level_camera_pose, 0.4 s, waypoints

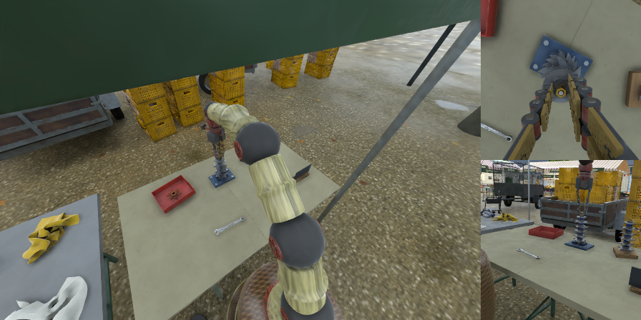R -122 646 674, -1 100 0, 47 0 89, 22. Base. Camera 859, 0 71 70, 100 0 0
R469661419499600500547500589022 B500500500

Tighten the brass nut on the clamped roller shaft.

R470661418499600501464499593022
